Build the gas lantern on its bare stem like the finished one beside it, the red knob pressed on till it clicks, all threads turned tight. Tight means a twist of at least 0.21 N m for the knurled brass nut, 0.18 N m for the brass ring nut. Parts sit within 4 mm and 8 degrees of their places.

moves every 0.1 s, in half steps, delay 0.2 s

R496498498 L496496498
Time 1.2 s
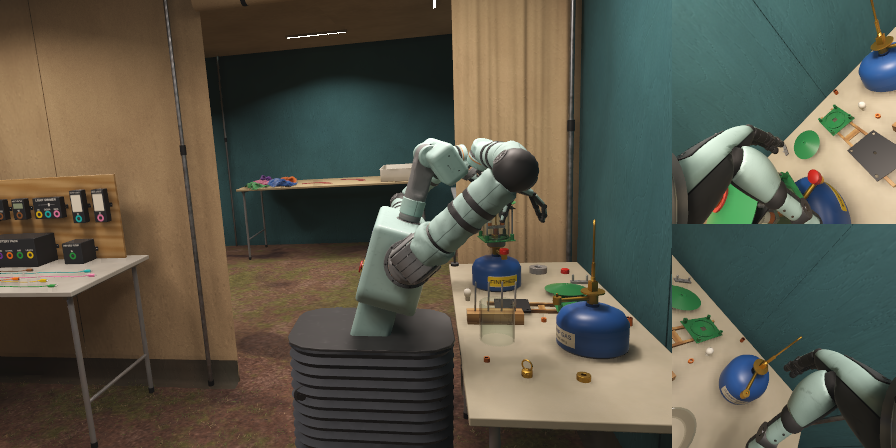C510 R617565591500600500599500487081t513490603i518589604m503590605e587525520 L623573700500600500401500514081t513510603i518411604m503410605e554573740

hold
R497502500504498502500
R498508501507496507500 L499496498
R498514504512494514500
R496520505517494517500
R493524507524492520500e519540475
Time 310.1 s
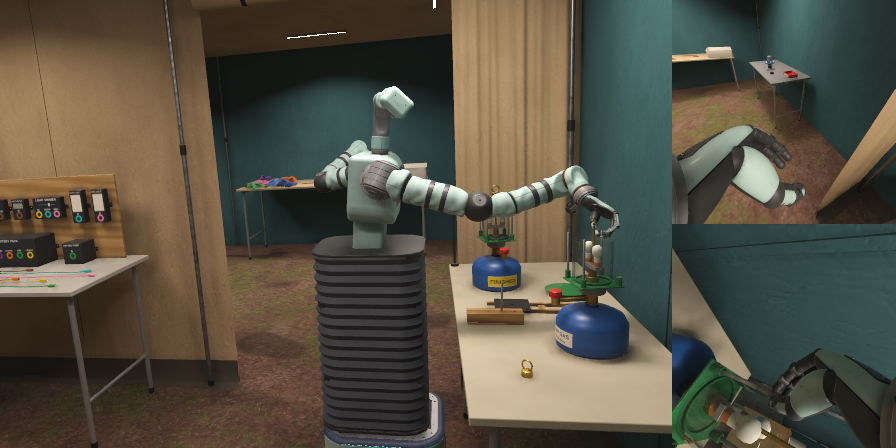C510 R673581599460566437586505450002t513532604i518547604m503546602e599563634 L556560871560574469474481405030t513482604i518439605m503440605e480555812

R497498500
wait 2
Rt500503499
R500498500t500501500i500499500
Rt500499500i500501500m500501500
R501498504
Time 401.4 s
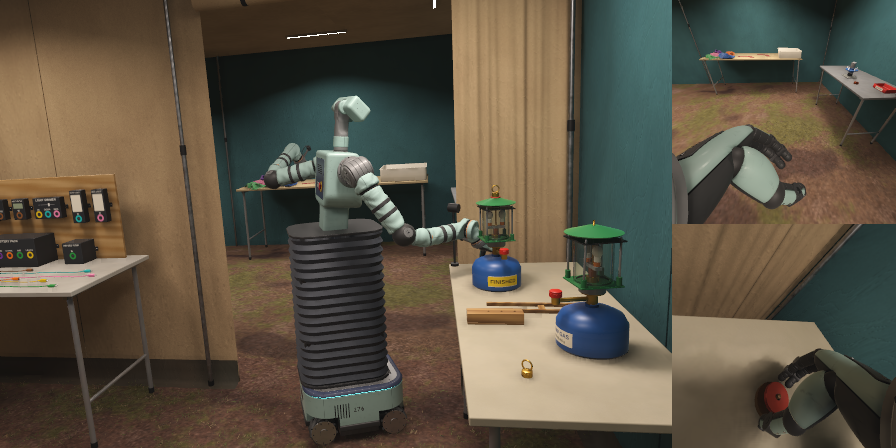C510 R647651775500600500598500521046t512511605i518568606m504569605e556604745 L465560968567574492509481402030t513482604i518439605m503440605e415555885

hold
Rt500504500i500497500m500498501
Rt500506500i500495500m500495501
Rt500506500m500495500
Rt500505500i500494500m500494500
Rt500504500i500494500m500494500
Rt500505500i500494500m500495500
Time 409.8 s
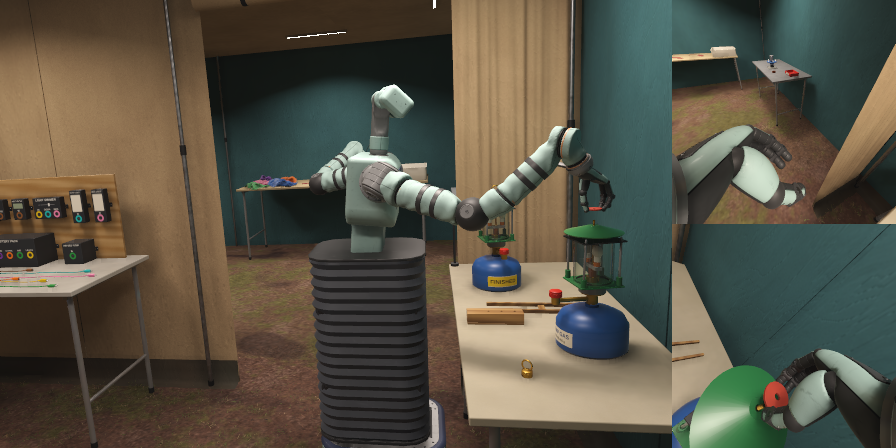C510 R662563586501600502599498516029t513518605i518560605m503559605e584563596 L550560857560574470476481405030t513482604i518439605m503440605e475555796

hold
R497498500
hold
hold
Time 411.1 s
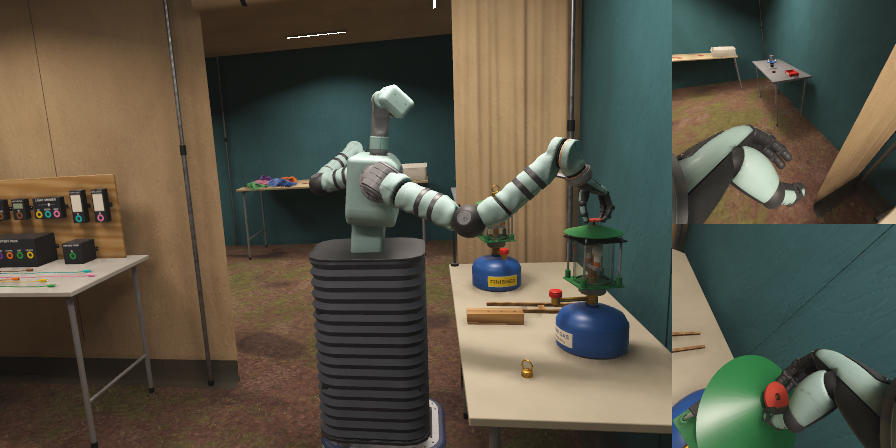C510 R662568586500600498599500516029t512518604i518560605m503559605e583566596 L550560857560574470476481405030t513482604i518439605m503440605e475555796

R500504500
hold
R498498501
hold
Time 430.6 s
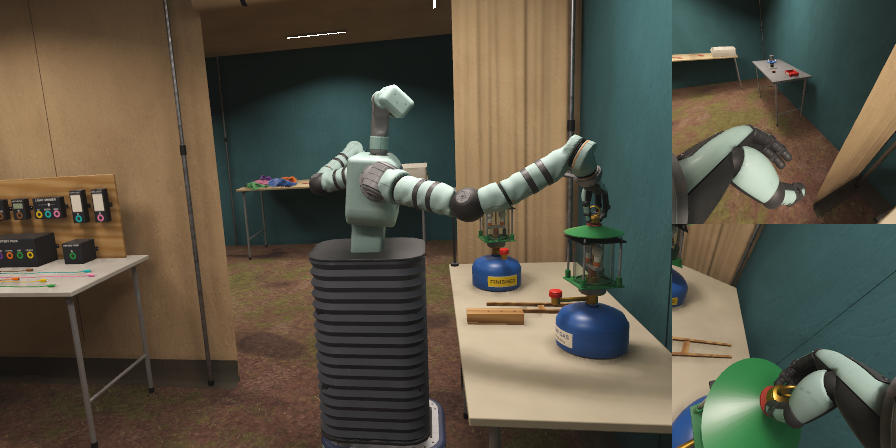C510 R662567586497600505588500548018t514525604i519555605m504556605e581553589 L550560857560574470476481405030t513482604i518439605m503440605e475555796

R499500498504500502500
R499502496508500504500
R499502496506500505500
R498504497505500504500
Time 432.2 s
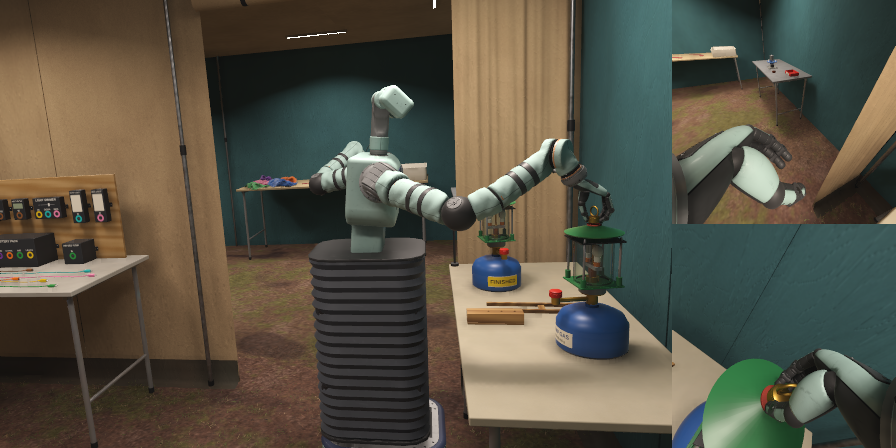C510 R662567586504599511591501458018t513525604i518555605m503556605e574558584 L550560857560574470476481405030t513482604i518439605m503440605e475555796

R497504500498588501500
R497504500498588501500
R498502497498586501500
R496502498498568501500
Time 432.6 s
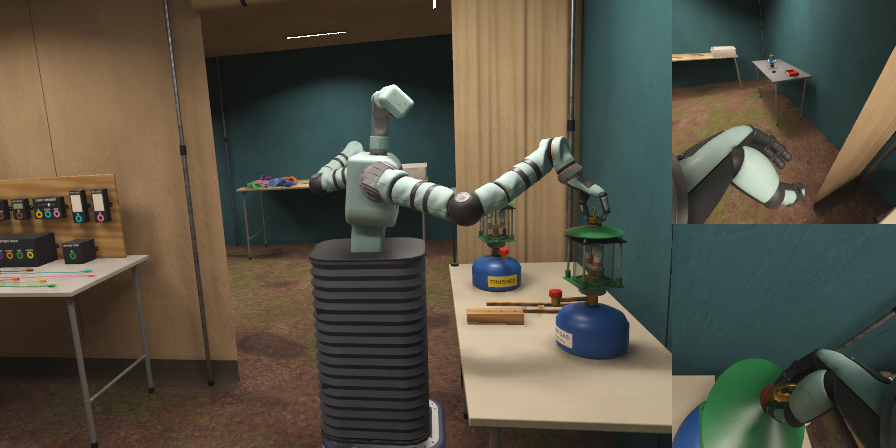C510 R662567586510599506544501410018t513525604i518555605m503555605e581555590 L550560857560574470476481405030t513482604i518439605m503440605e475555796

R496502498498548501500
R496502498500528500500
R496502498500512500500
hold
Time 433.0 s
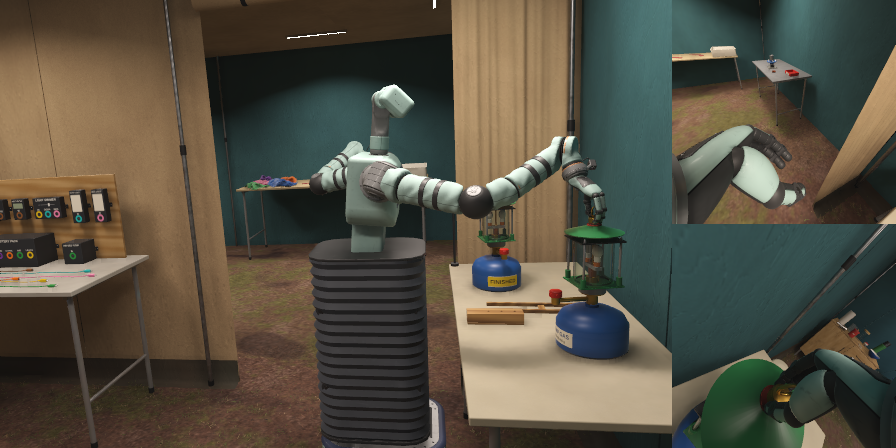C510 R662567586511599502507501400018t513524604i518555605m503555605e588553597 L550560857560574470476481405030t513482604i518439605m503440605e475555796

hold
hold
R499498498499500513500t500510497i500494498m500496499
R500496497499496523500t501500500i500499500m500499500
R499496498499476516500t500499500i500501500m500501500
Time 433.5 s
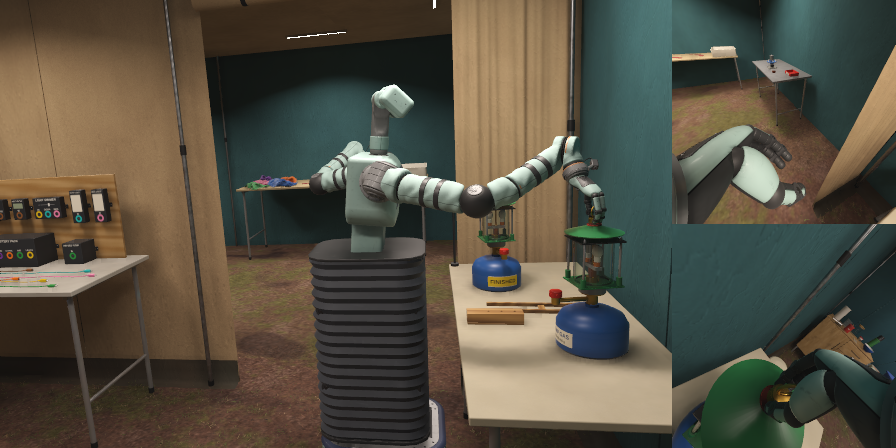C510 R662567586509600501506501400018t514524604i518555605m503555605e590551598 L550560857560574470476481405030t513482604i518439605m503440605e475555796

R497496500499450506500t500499500i500502500m500502500
R496496498500422500500t499499500i500502500m500503500
R494498499502400499500t499498500i500503500m500503500
R494498499502390499500t499497500
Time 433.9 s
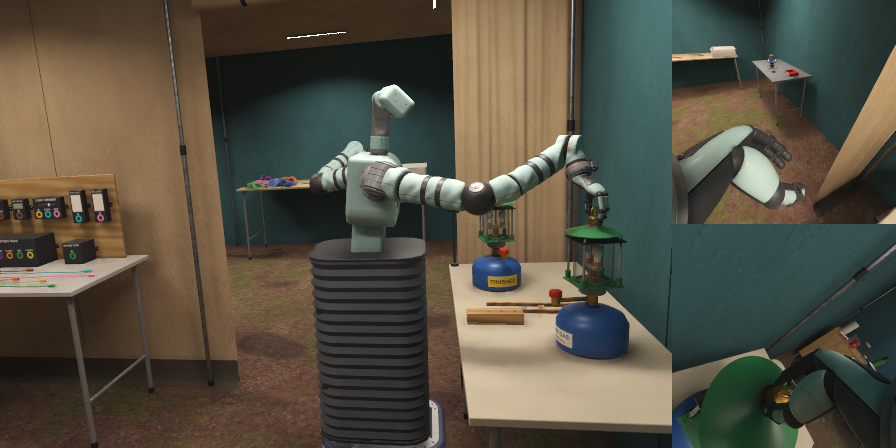C510 R663567586499600501532501405023t514522605i518557605m503557605e586552594 L551560857560574470476481405030t513482604i518439605m503440605e475555796

R497496500502386499500
R500496500502386499500t500497500m500501500
R499496498502388499500t500499500i500501500
R497496500503388498500
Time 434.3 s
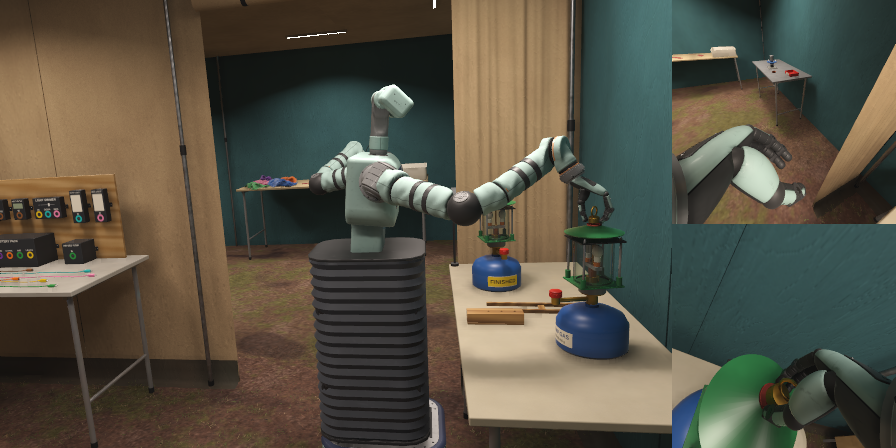C510 R662567586498600500592501461028t513519605i518559605m503559605e575556585 L550560857560574470476481405030t513482604i518439605m503440605e475555796

R497496500503392498500t499500500e528492519
R500496500500412497500
R501498502499436498500
R498496501500466500500m501501500
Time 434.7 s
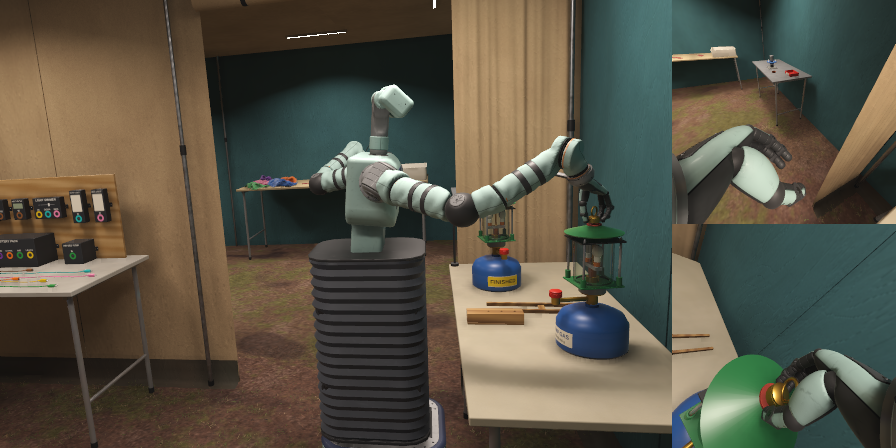C510 R662567586499600501591500541029t513518605i518560605m503560605e579554588 L550560857560574470476481405030t513482604i518439605m503440605e475555796

R496496501500490500500
hold
hold
Rt500504500i500497500m500497500
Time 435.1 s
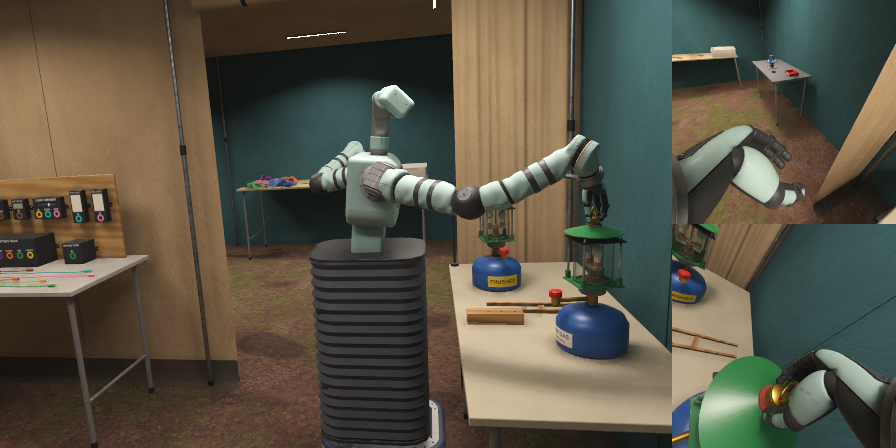C510 R662567586500600501580500560030t513518605i518560605m504561605e582552589 L550560857560574470476481405030t513482604i518439605m503440605e475555796

Rt500506500i500495500m500495500
Rt500506500
Rt500505500i500495500m500495500
Rt500500499i499500500m500495500
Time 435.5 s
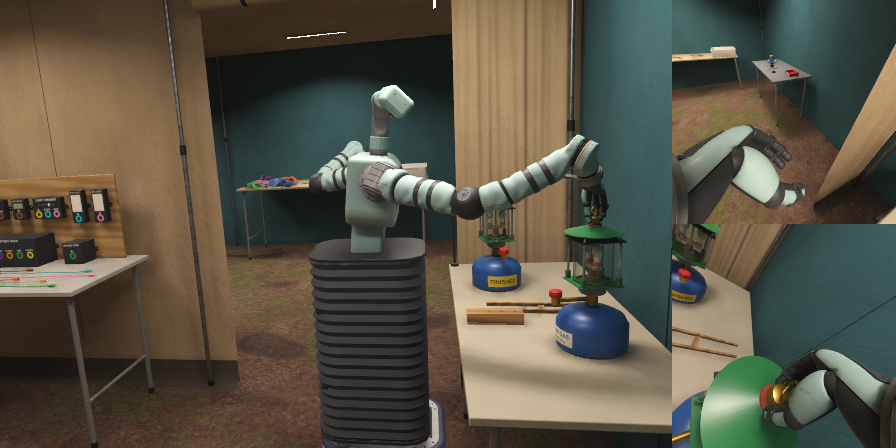C510 R662567586500600501580500560023t513522605i518557605m504558605e582552589 L550560857560574470476481405030t513482604i518439605m503440605e475555796

Rt500504499i499497500m500499500
Rt501509498i500495499m500498499
Rt501513497i500492498m500498498
R499496498500504500500
R500496500500524500500i499492498m500496499
R500498500500544500500t500512497
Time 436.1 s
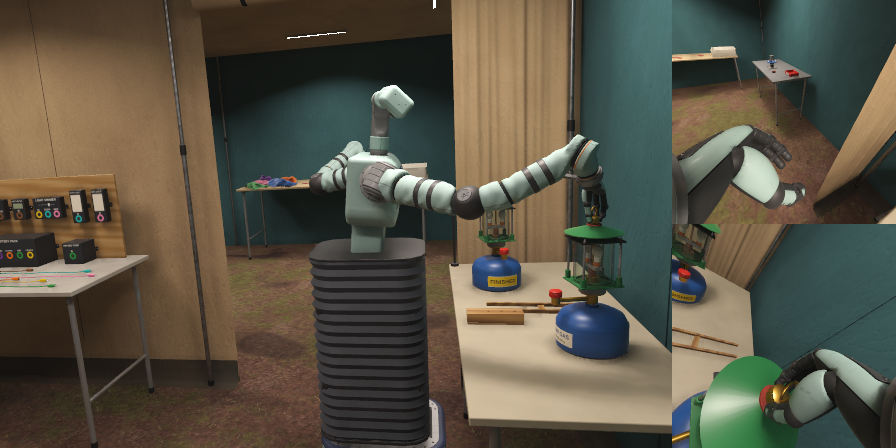C510 R662567586500600501581500559020t513523605i518556606m504556605e582552589 L550560857560574470476481405030t513482604i518439605m503440605e475555796

R499496498500552500500t501513497i499492498m500495499
R499496498500554500500t501514496i500491497
R499498498500556500500
R500498500500556500500
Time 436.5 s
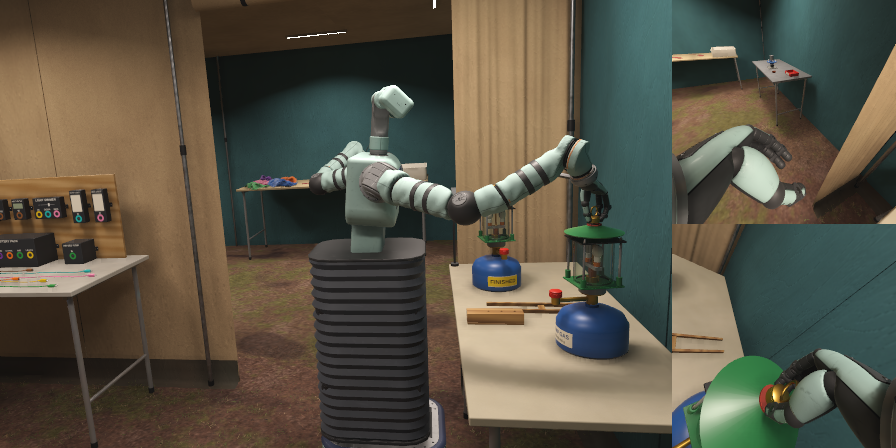C510 R662567586499600501595500530019t512524605i518555606m504556605e576556586 L550560857560574470476481405030t513482604i518439605m503440605e475555796

R500496500500556500500
R499496498500556500500
R499498498500556500500
R500498497500556500500e511498509
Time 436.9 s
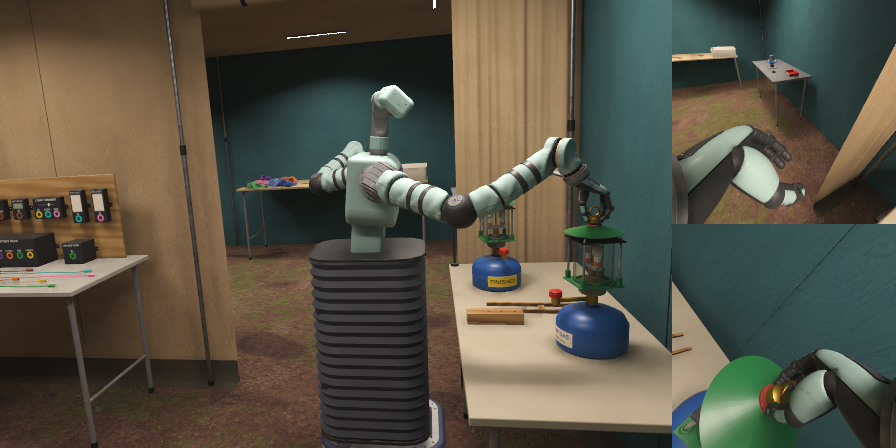C510 R662567586500600501599500487019t511524605i519555605m504555605e574556584 L550560857560574470476481405030t513482604i518439605m503440605e475555796

R500496497500556500500t503513496
R499496498500556500500
R499498498500556500500
R500496497500556500500
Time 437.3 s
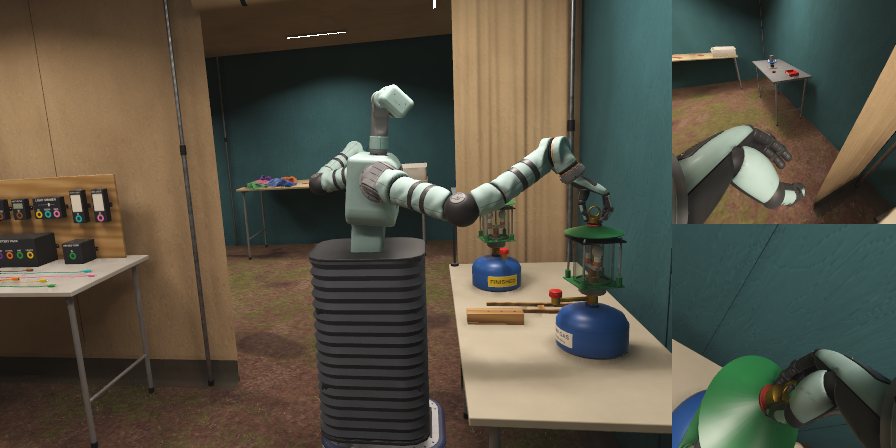C510 R662567586500600501585500447019t512523605i519555605m504555605e577554586 L550560857560574470476481405030t513482604i518439605m503440605e475555796

R499496498500556500500
R499496498500556500500
R499496498500556500500
R499496498498556501500
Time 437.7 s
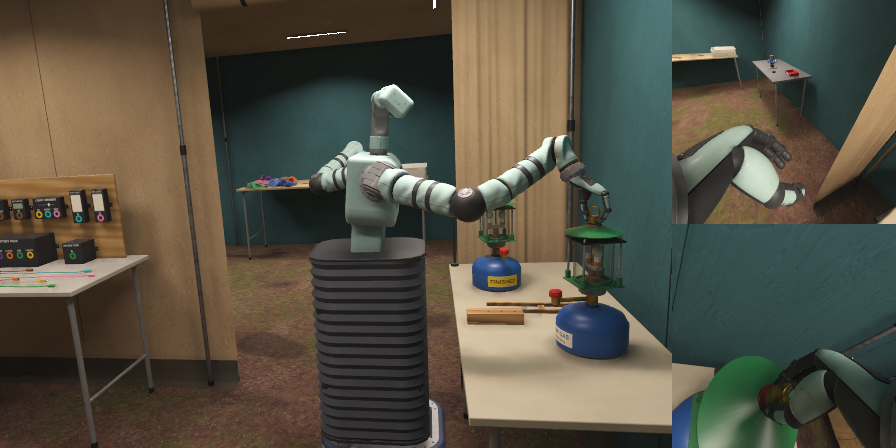C510 R662567586500600501555501416019t512523605i519554605m504554605e583552591 L550560857560574470476481405030t513482604i518439605m503440605e475555796

R499496498498554501500
R499496498500548500500
R498496497500530500500t504515496i498493498
R498496497500514500500e506488505
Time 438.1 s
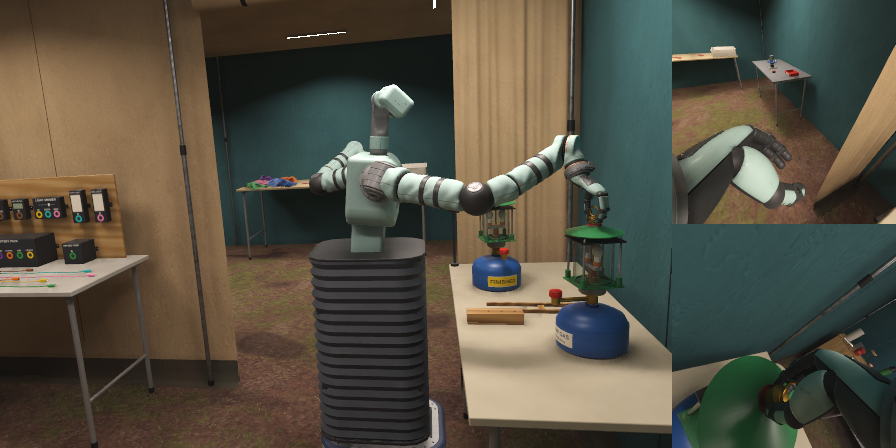C510 R662567586499600500516501401019t512523604i519554605m503554605e590549599 L550560857560574470476481405030t513482604i518439605m503440605e475555796

hold
hold
hold
hold
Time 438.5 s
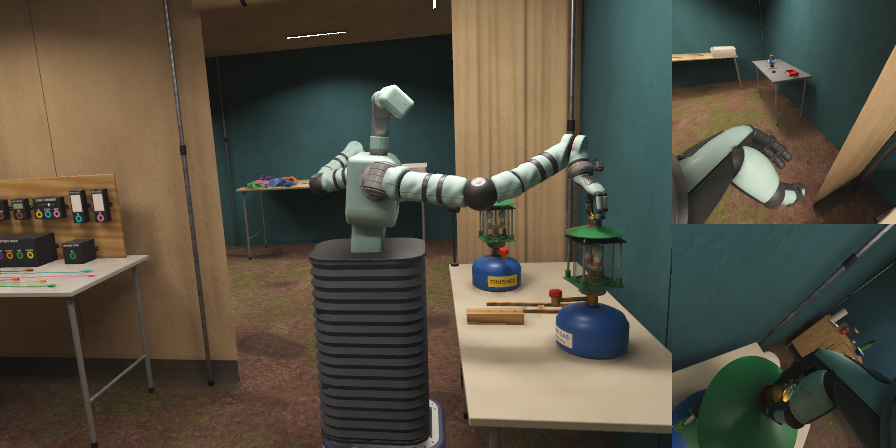C510 R662567586499600501506501400019t513523605i517554605m503554605e591548600 L550560857560574470476481405030t513482604i518439605m503440605e475555796

Rt501507498i500496499m500498499
R498496497500496500500t500499500i500499500m500499500
R499496498500476500500i500501500m500501500
R497496500502450499500t500499500i500502500m500502500
R496498501502422499500t500499500i500503500m500503500
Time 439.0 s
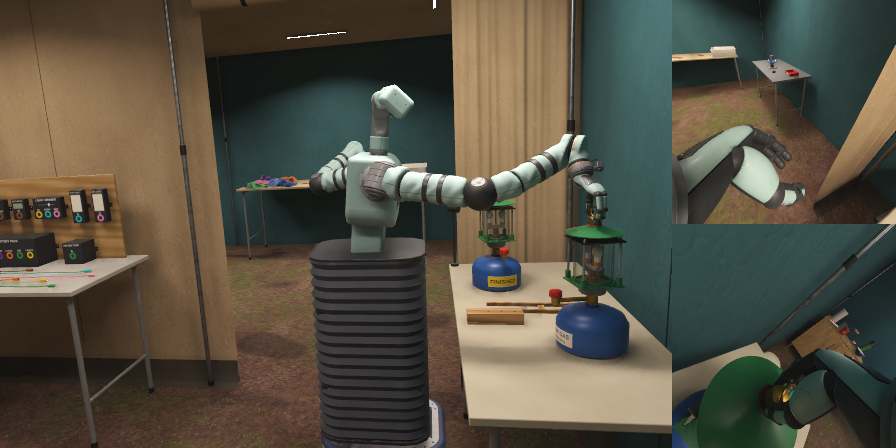C510 R662567586499600500510500400021t512521605i518555605m503555605e590549598 L550560857560574470476481405030t513482604i518439605m503440605e475555796

R497498500502400499500t500498500i500503500m500503500
R497498500502388499500t500497500i500503500m500504500
R496496501502386499500
R497496500502388499500
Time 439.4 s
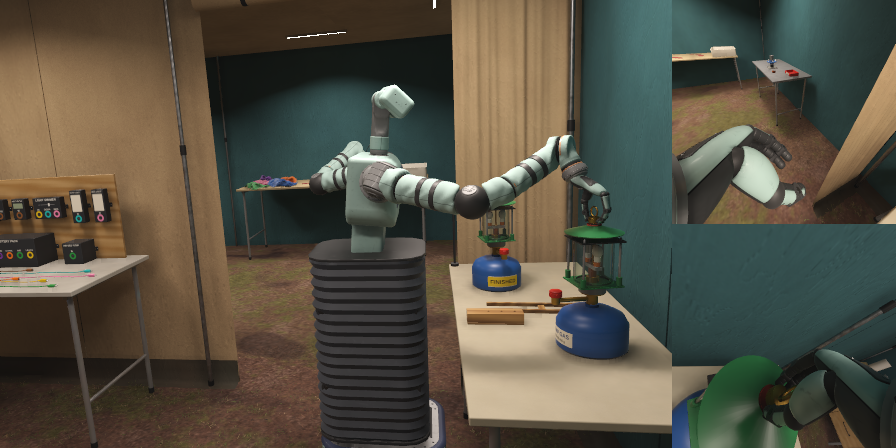C510 R662567586499600500567501426026t513519605i518558605m503558605e579553587 L550560857560574470476481405030t513482604i518439605m503440605e475555796

R497496500502388499500i500501500
R498496501503388498500
R500498500503392498500
R500498500502410499500t500501500
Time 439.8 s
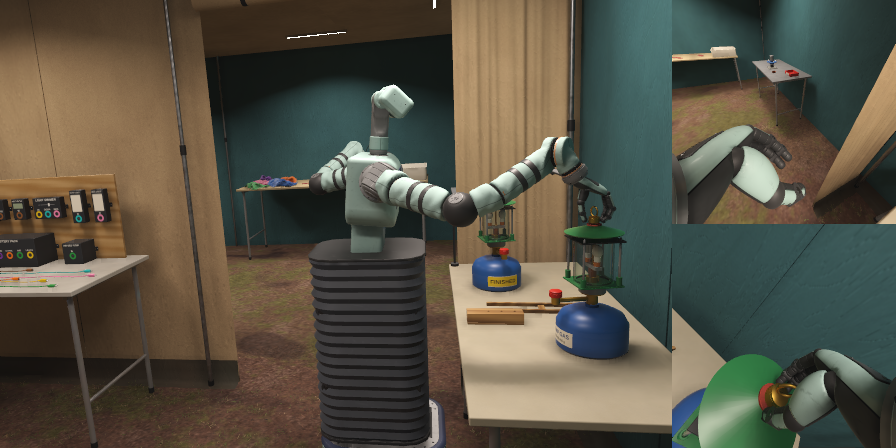C510 R662567586498600500600502503030t513517605i518560605m503560605e575555584 L550560857560574470476481405030t513482604i518439605m503440605e475555796

R498496501499436498500
R497496502499466498500
hold
hold
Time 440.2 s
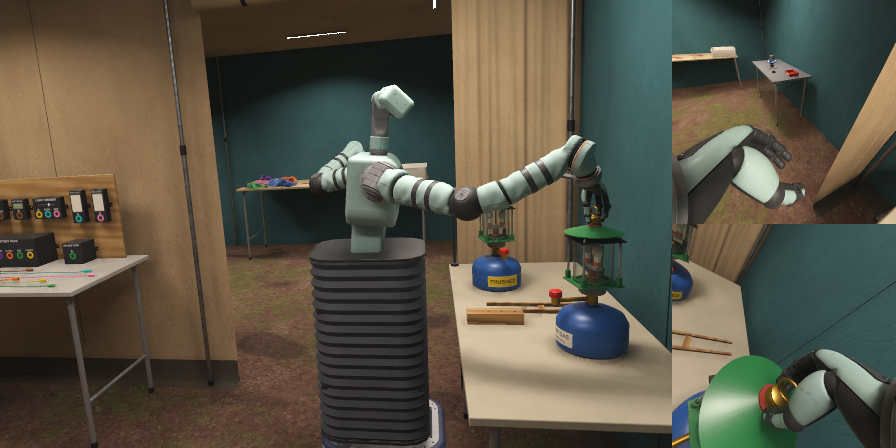C510 R662567586500600501581500558030t513518605i518560605m503560605e581551589 L550560857560574470476481405030t513482604i518439605m503440605e475555796

hold
Rt500504500i500497500m500497500
Rt500506500i500495500m500495500
Rt500506500i500495500m500495500
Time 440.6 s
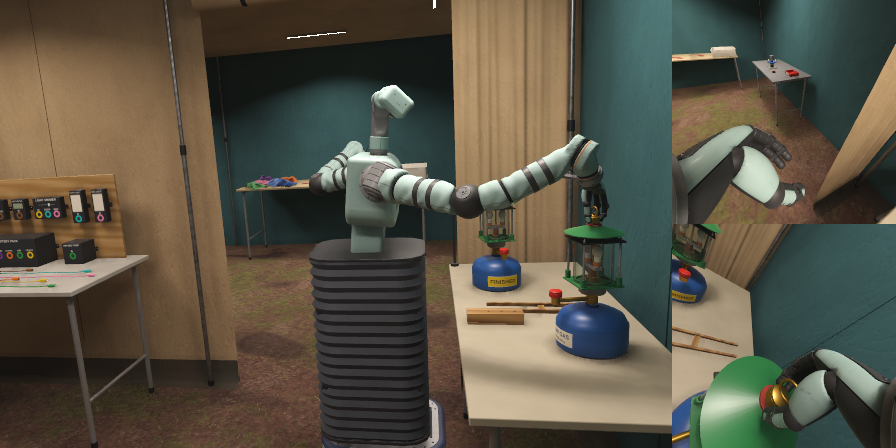C510 R662567586500600500580500560028t513519605i518560605m503560605e581551589 L550560857560574470476481405030t513482604i518439605m503440605e475555796

Rt500505500i500495500m500495500
Rt500501500i500499500m500499500
Rt500506498i500496499m500499499
Rt501511497i500494498m500497499
Rt501513496i500492497m501496498
R500496500500504500500
R500496500500522500500t501513497i499491498m500495499
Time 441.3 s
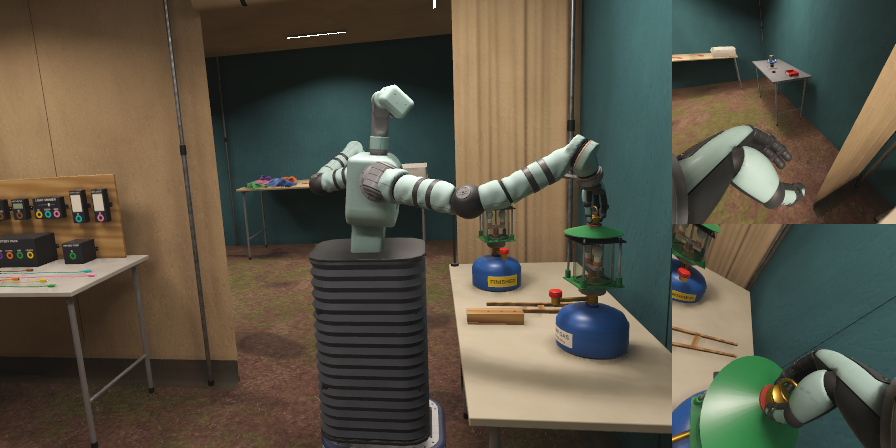C510 R662567586500600500580500560020t513524605i518556605m503556605e581551589 L550560857560574470476481405030t513482604i518439605m503440605e475555796

R498496501500544500500i499492498
R497496500500554500500m500496499
R499496498500556500500e478516486
R500496500500556500500
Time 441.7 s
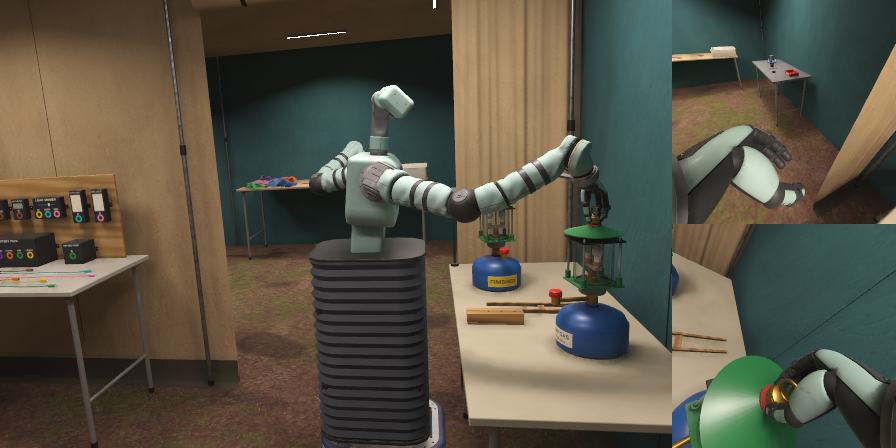C510 R662567586499600500594501535019t512524605i518555605m503555606e576554585 L550560857560574470476481405030t513482604i518439605m503440605e475555796

R500498500500556500500
R499496498500556500500
R499496498500554500500
R500498497500556500500
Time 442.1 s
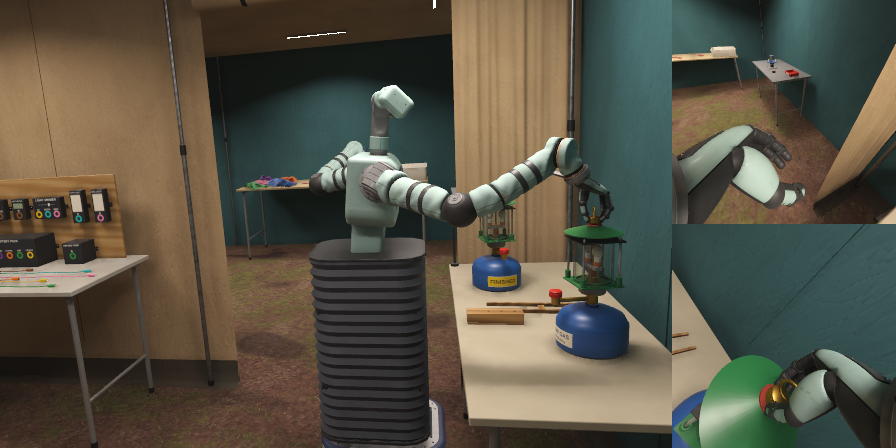C510 R662567586499600500600501492019t512524605i518555605m503555605e574555583 L550560857560574470476481405030t513482604i518439605m503440605e475555796

R499496498500556500500
R499496498500556500500
R500498497500556500500
R500496497500556500500
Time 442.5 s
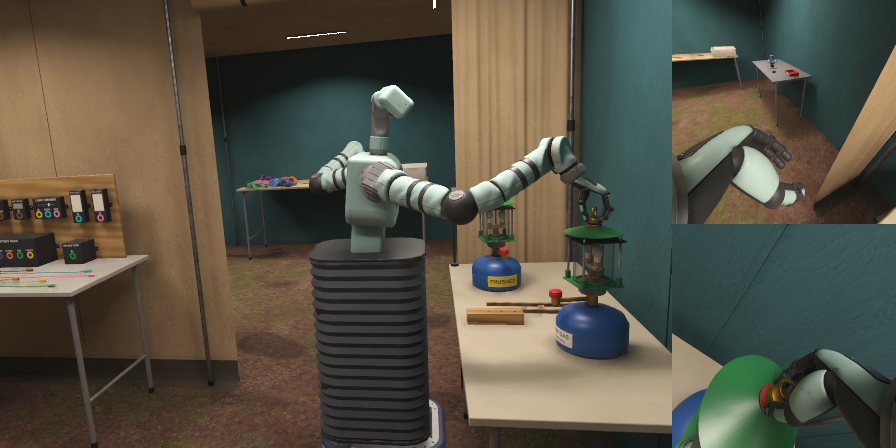C510 R662567586499600500587501452019t513524605i518555605m503555605e575553584 L550560857560574470476481405030t513482604i518439605m503440605e475555796

R499496498500556500500
R499498498500556500500
R500496497500556500500
R499496498500556500500
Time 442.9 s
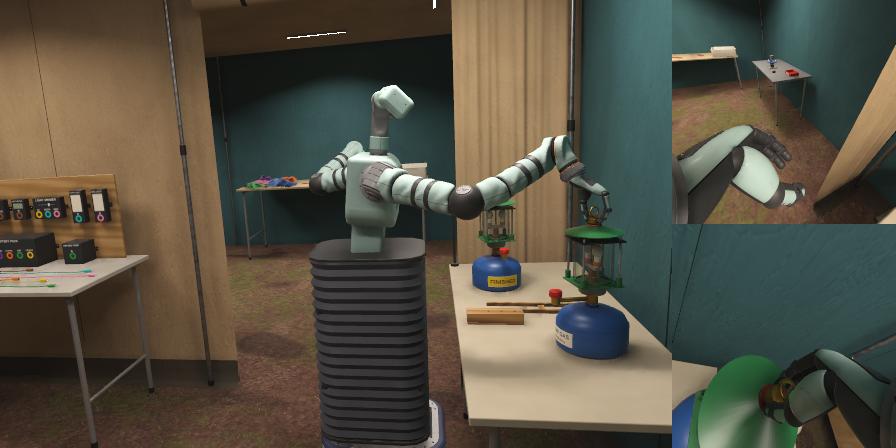C510 R662567586499600501559501419019t513523605i518555605m503555605e581551588 L550560857560574470476481405030t513482604i518439605m503440605e475555796

R498498497500556500500
R499496498500554500500e535492539
R499496498498548501500
R499496498498530501500t503514496
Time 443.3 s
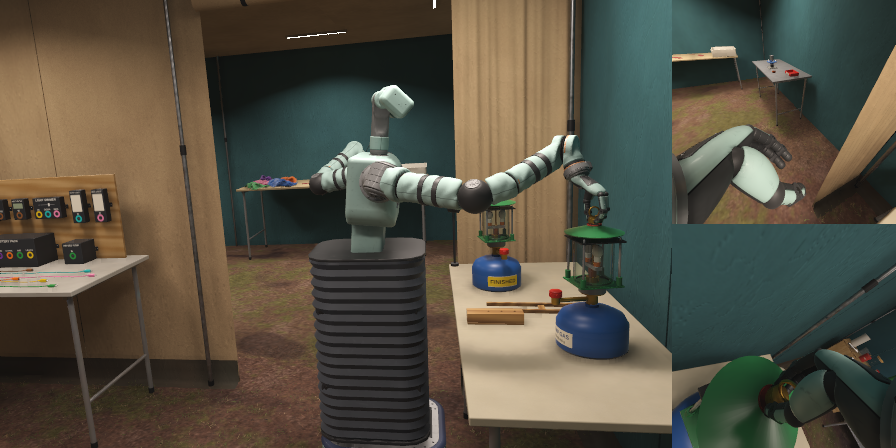C510 R662567586500600501521501402019t512523605i518554605m503554605e588548596 L550560857560574470476481405030t513482604i518439605m503440605e475555796

R498496497500514500500e507488507
hold
hold
hold
